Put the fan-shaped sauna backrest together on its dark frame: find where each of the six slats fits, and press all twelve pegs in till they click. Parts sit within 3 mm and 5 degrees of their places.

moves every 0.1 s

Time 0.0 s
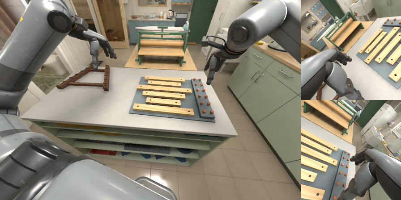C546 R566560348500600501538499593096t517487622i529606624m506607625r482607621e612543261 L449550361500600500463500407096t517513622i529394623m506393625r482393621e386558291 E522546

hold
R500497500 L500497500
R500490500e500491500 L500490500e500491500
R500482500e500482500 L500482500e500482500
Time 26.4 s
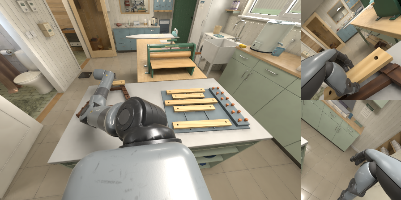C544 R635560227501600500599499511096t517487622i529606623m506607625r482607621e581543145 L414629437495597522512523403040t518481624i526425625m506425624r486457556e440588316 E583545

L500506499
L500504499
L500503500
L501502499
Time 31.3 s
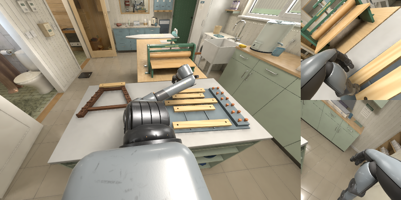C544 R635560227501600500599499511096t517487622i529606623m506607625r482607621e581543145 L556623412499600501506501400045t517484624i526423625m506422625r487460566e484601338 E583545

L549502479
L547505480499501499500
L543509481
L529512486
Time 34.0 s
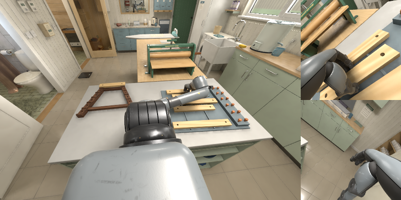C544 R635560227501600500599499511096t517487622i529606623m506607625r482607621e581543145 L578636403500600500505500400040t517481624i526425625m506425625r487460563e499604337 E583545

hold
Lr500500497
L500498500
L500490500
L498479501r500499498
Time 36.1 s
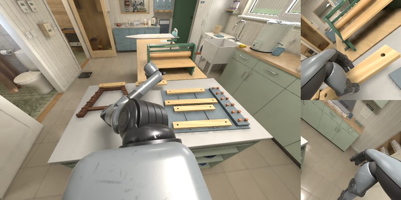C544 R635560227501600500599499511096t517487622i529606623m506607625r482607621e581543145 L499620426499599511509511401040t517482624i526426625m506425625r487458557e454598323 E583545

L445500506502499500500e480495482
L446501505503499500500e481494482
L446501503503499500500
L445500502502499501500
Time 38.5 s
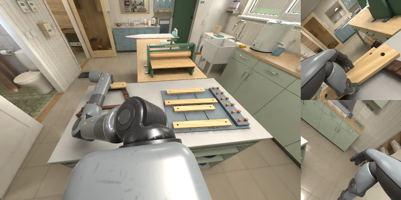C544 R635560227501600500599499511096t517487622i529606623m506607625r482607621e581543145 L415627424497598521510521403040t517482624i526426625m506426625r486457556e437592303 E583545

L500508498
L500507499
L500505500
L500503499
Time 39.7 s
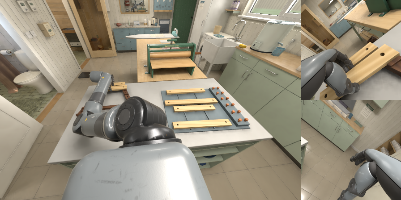C544 R635560227501600500599499511096t517487622i529606623m506607625r482607621e581543145 L415631423499599511510511401041t517482624i526425625m506425625r486457556e437590306 E583545

L500500499499500500500t500501500i500499500
Lt500502500i500499500m500499500
L500500500
Lt500503500i500498500m500498500
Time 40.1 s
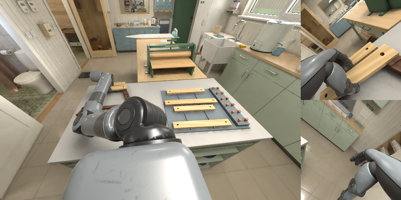C544 R635560227501600500599499511096t517487622i529606623m506607625r482607621e581543145 L415631423499599510510510401044t517484624i526423625m506423625r486457556e437590307 E583545

L500499500i500498500m500497500
Li500497500
L500497501
L500496502i500499500
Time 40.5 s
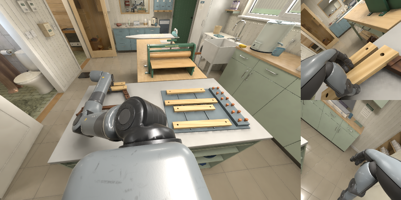C544 R635560227501600500599499511096t517487622i529606623m506607625r482607621e581543145 L415631423499599510510510401049t517486624i527420625m506421625r486457556e436589307 E583545

hold
Li500501500r500501503
Lr500502506
Lm500501500r500502507
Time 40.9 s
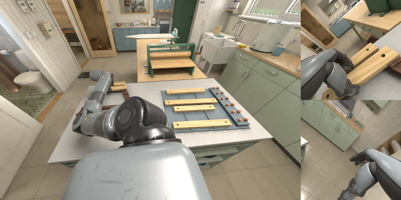C544 R635560227501600500599499511096t517487622i529606623m506607625r482607621e581543145 L415630423499599510510510401049t517486624i527420625m506420625r487458559e436589307 E583545

L500498500r500502506
L502489499t500499500r500501505e503503500
L507481498t500498500i500502500m500501500e505507500
L523483494t500496499i500503499m500502499e505510494
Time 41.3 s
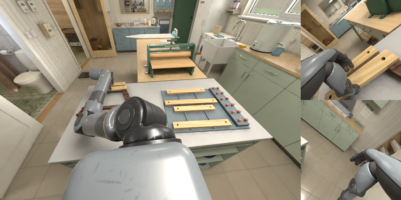C544 R635560227501600500599499511096t517487622i529606623m506607625r482607621e581543145 L417626423499599510510510401048t517485624i526421625m506421625r487460566e438591307 E583545

L541488490t500499500i500501500m500501500
L551493487499501500500
L554498486498501500500
L554500486
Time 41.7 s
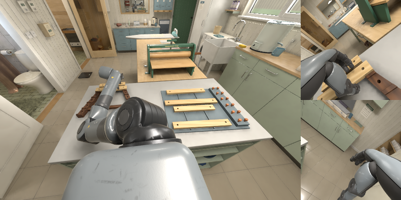C544 R635561227501600500599499511096t517487622i529606623m506607625r482607621e581543145 L437623418499600510510510401046t517484624i526422625m506422625r487460566e440597301 E583545

L554500486
L555500486498501500500
L554500486
L554500485498501499500
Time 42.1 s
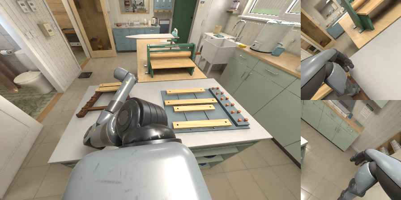C544 R635561227501600500599499511096t517487622i529606623m506607625r482607621e581543145 L461623411498600508509508401046t517484624i526422625m506422625r487460566e445603299 E583545

L554501484
L553501484
L553500485499501500500
L553500484498501500500
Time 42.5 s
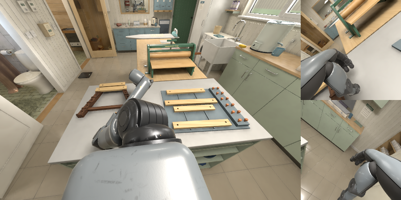C544 R635561227501600500599499511096t517487622i529606623m506607625r482607621e581543145 L485623404499600507508507401046t517484624i526422625m506422625r487460566e452609300 E583545

L553500484
L553500484499501500500
L553500483498501500500e518508513
L552500482e519507514
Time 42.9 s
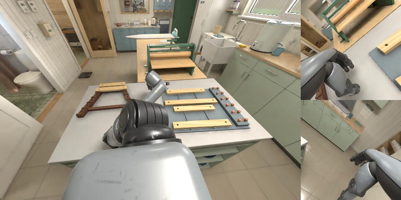C544 R635561227501600500599499511096t517487622i529606623m506607625r482607621e581543145 L508623397499600505507505400046t517484624i526422625m506422625r487460566e460613304 E583545

L552500482499501499500e523508514
L552500482499501499500e526508515
L552500482498501500500e528507515
L552500481e531506515
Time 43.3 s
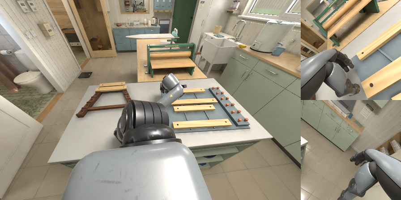C544 R635560227501600500599499511096t517487622i529606623m506607625r482607621e581543145 L531623388499600503506503400046t517484624i526422625m506422625r487460566e471616310 E583545

L552500481e533505514
L552500481499501499500e535504513
L552500480498501499500
L552500480
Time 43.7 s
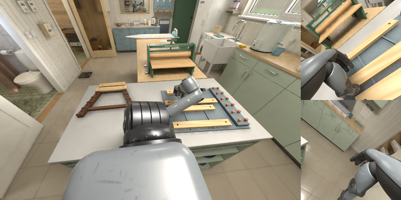C544 R635560227501600500599499511096t517487622i529606623m506607625r482607621e581543145 L555623380500600502506502400046t517484624i526422625m506422625r487460566e486618316 E583545

L551502480499501500500
L549507481
L544511482
L530514487e517500499
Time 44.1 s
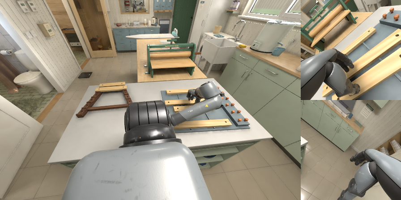C544 R635560227501600500599499511096t517487622i529606623m506607625r482607621e581543145 L576626371499600501505501400046t517484624i526422625m506422625r487460566e502619317 E583545

L515515493
L505510498
hold
hold
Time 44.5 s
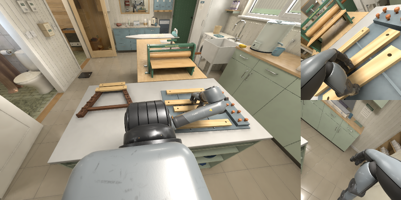C544 R635560227501600500599499511096t517487622i529606623m506607625r482607621e581543145 L580630369499600501505501400046t517484624i526422625m506422625r487460566e504619316 E583545

hold
L500503500499500500500
L500507501
L499510501
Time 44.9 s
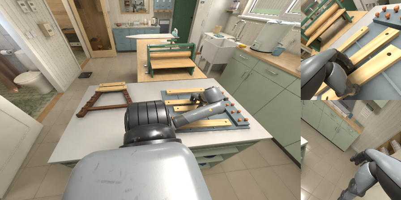C544 R635560227501600500599499511096t517487622i529606623m506607625r482607621e581543145 L580632369499600500505500400046t517484624i526422625m506422625r487460566e504619316 E583545

L499511501499500499500
L500510500
L500508500
hold
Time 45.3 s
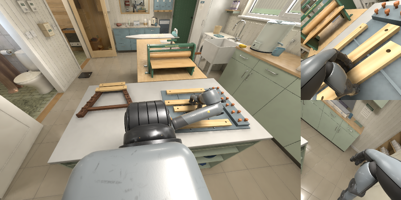C544 R635560227501600500599499511096t517487622i529606623m506607625r482607621e581543145 L580636370500600499505499400046t517484624i526422625m506422625r487460566e502620314 E583545

L500501500
Lt500498500i500503500m500503500
Lt500495500i499506500m500506500
hold
Lt500498499i500502499m500501499
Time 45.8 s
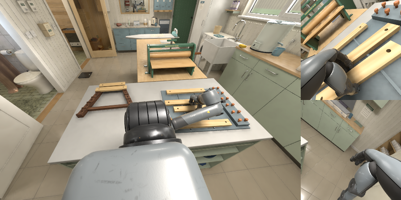C544 R635560227501600500599499511096t517487622i529606623m506607625r482607621e581543145 L580636370500600499505499400042t517484624i526425625m506425625r487460566e502620314 E583545

Lt500491499i500504499m500503499r500500499
Lt501484497i500507498m500506497r500500497
Lt501482497i499508499m500508498
Lt502482497i499509499m500509498r500500497
Lr500500497
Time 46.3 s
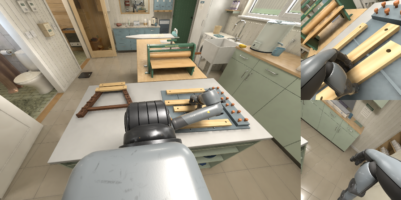C544 R635560227501600500599499511096t517487622i529606623m506607625r482607621e581543145 L580636370500600499505499400040t517482623i526425625m506425624r487460563e502620314 E583545

Lr500500497
Lr500500497
L500498500
L500490500r500499497
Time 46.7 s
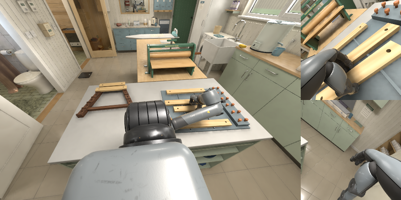C544 R635560227501600500599499511096t517487622i529606623m506607625r482607621e581543145 L580636370500600499505499400040t517482623i526426625m506426625r487460560e502620314 E583545

L498479500
L490469504501500500500
L479465509r500499499
L465473514502499501500e481496509
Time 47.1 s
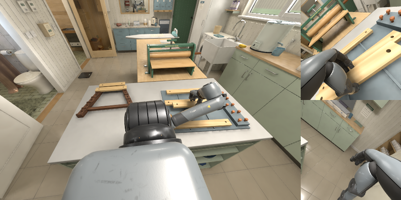C544 R635560227501600500599499511096t517487622i529606623m506607625r482607621e581543145 L575624372500600500505500400040t517482624i526426625m506426625r487459558e502618317 E583545

L454485518502499501500e468497505
L449492521502499500500r500499499
L448497520502499500500
L448499519502499501500
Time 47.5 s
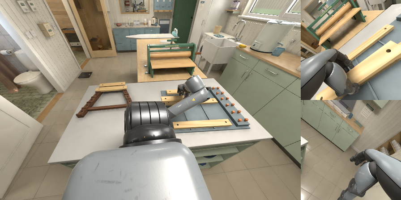C544 R635560227501600500599499511096t517487622i529606623m506607625r482607621e581543145 L554620380500600503506503400040t517482624i526426625m506426625r486458557e487618316 E583545

L448499518503499501500
L447500518e461495486
L447500517502499500500e463493486
L447500517503499501500
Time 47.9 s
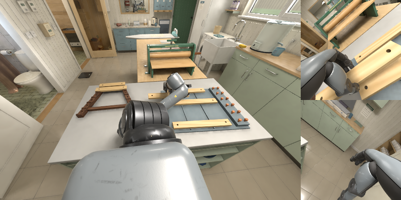C544 R635560227501600500599499511096t517487622i529606623m506607625r482607621e581543145 L531620389500600506507506400040t517482624i526426625m506426625r486457556e471616311 E583545

L447499516503499501500
L447499515503499500500
L447500514503499500500e473490481
L446500514503499501500
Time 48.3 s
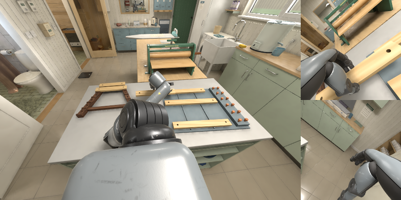C544 R635560227501600500599499511096t517487622i529606623m506607625r482607621e581543145 L507620396499599510508510401040t517482624i526426625m506426625r486457556e458612302 E583545

L446499514
L446500513502499500500
L446500512503499500500
L446500511503499501500e482488485
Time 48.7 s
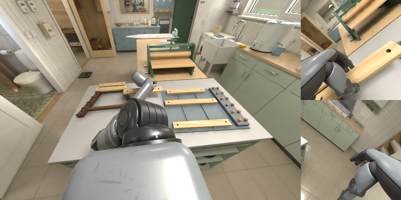C544 R635560227501600500599499511096t517487622i529606623m506607625r482607621e581543145 L483620402499599514509514401040t517482624i526426625m506426625r486457556e450608295 E583545

L446500510503499501500e483487487
L445499510503499500500e485488489
L445500509503499500500e487488491
L445500508
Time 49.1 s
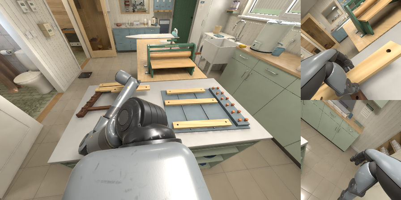C544 R635560227501600500599499511096t517487622i529606623m506607625r482607621e581543145 L459620407498598517510517402040t517482624i526426625m506426625r486457556e443602290 E583545

L445500508502499501500
L445499508503499501500
L446500507503499500500
L447502506503499500500e495494501
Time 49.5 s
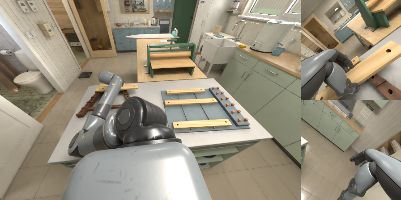C544 R635560227501600500599499511096t517487622i529606623m506607625r482607621e581543145 L435620411497598520511521403040t517482624i526426625m506426625r486457556e438597289 E583545

L451504505e500500505
L463504503
L476503502
L488501501
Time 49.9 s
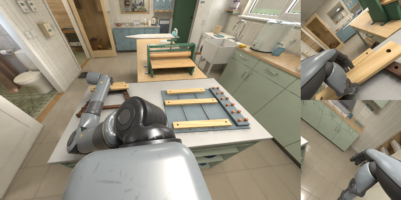C544 R635560227501600500599499511096t517487622i529606623m506607625r482607621e581543145 L418621412497598522512522403040t517482624i526426625m506426625r486457556e437595291 E583545

L496500500
hold
hold
L501504498500500499500
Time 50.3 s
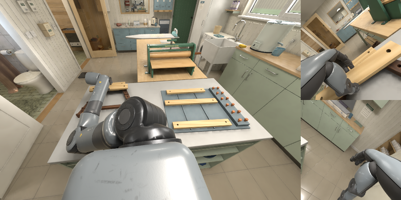C544 R635560227501600500599499511096t517487622i529606623m506607625r482607621e581543145 L417622412497597522512522403040t517482624i526426625m506426625r486457556e436595291 E583545

L502508496499501498500
L501510494
L500511493
L501511494
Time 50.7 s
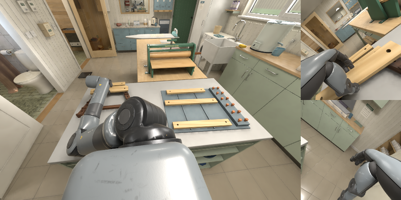C544 R635560227501600500599499511096t517487622i529606623m506607625r482607621e581543145 L417627410499598521511521403040t517482624i526426625m506426625r486457556e437596289 E583545

L501510497
L500508499
L500507500
L500505500
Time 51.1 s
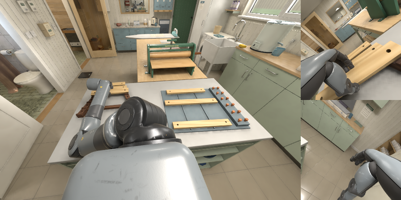C544 R635560227501600500599499511096t517487622i529606623m506607625r482607621e581543145 L417630409499598521511521403040t517482624i526426625m506426625r486457556e438597288 E583545

L500503499
L501501498
L501500497499500500500
L501500498497500499500
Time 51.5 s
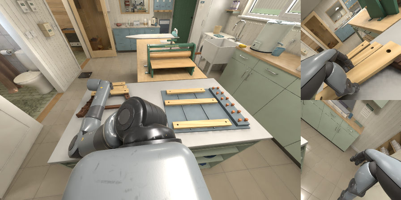C544 R635560227501600500599499511096t517487622i529606623m506607625r482607621e581543145 L417631409499598520511520403040t517482624i526425625m506426625r486457556e438598288 E583545

L500500500495500499500
L500501500494500499500
L500501500493500499500t501487498i500507499m500507498
L500501500t500496500i500503500m500502500
